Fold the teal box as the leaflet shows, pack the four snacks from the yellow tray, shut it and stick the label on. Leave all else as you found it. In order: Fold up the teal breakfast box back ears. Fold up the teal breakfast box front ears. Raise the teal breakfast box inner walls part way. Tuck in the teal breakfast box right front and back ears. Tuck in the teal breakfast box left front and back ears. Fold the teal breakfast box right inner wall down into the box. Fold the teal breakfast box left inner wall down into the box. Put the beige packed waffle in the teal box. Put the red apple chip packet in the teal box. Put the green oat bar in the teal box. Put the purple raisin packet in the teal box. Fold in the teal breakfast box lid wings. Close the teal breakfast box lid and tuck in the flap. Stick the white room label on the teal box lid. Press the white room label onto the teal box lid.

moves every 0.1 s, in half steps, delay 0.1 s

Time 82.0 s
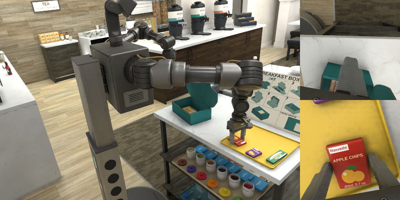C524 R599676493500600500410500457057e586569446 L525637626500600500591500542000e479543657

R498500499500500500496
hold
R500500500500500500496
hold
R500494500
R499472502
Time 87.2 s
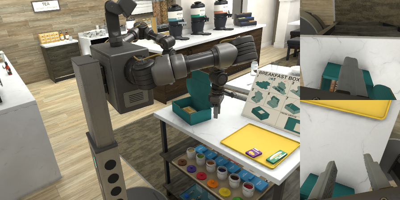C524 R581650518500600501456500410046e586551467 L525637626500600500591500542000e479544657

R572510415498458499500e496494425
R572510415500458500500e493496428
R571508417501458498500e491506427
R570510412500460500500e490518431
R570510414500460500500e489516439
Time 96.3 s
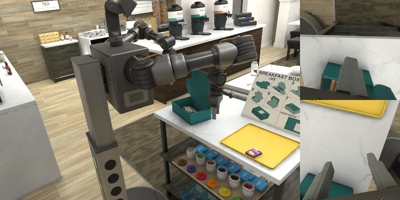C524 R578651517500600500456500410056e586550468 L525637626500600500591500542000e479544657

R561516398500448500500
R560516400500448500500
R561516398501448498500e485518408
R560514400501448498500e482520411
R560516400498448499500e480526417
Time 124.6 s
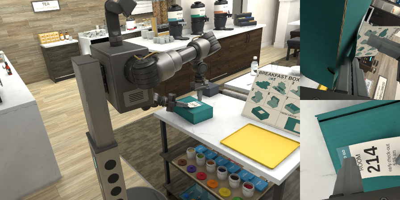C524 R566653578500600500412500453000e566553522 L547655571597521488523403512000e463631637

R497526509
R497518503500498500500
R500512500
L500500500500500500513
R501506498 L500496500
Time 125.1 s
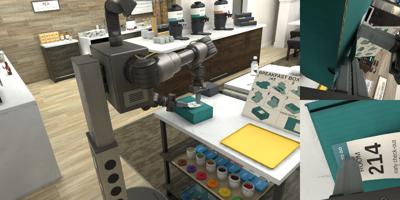C524 R565658580500600500412500453000e563558526 L547655571597521489522403512000e463631637

R501506498 L500492500
L500490500
L497492501
L484492503
L468488506500500500517
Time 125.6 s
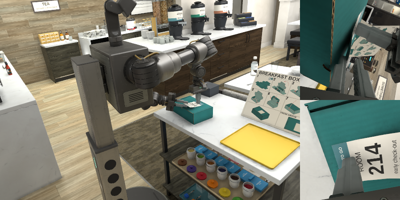C524 R565658580500600500412500453000e563558526 L546653571597521489522403512013e463630637

L458476517
R501504498500500500528 L457464532
R501492498e501486498 L463460557
R495480496 L471460577
R466476482 L474460586
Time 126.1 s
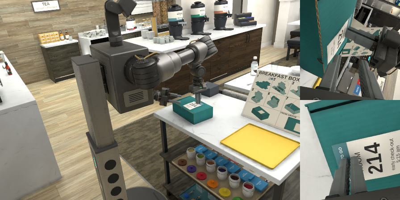C524 R565657580500600500412500453012e563558526 L536646579597521489523403512030e454628644

R438484466 L475462584
R436500465 L478468569
R458514475 L485478550
R481520489 L493488527
R495518496
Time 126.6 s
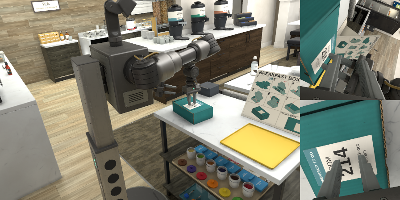C524 R553656574500600500412501453028e566555522 L531638597597521489522403512030e441610660

R500514500
R500510500
R498506499
R498504499
R498492499 L502502501
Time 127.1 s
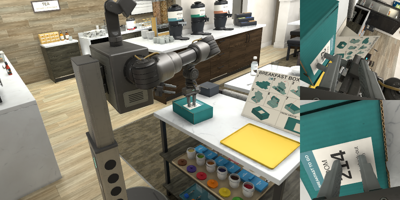C524 R553658574501600501412501453029e566557523 L530638597597521489522403512030e440609661

R500476500e498478499
R501450498e500458494
R503432491500500500540e503446486
R515428469500500500540
R527438446499500502540
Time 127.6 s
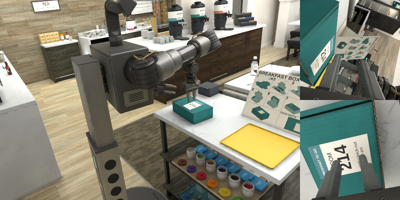C524 R553648572501600500412501453038e566550521 L531638597597521489522403512030e440609660

R538452426499500502535
R543464418
R543468413
R541470419e528466419
R534476433e519470433
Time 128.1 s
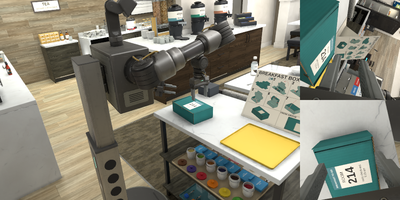C524 R563637553500600500412500453080e575540502 L531638597597521489522403512030e440609660

R525482452e513482450
R514492473
hold
R500500500
hold
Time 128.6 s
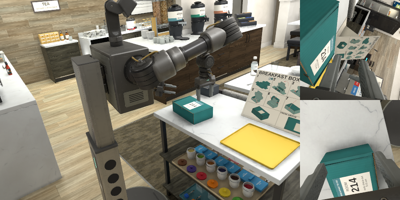C524 R568634544500600500412500453080e579535491 L531638597597521489522403512030e440609661

hold
hold
hold
hold
hold
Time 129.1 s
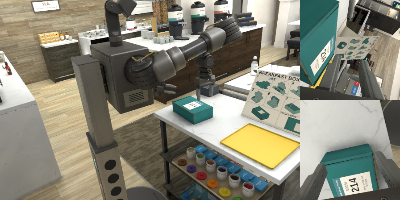C524 R568634544500600500412500453080e579535491 L531638597597521489522403512030e440609660

hold
hold
hold
hold
hold
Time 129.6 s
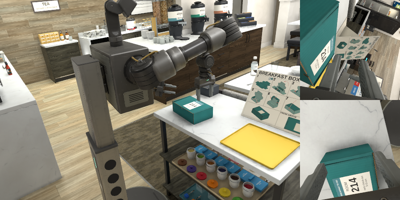C524 R568634544500600500412500453080e579535491 L531638597597521489522403512030e440609660

done
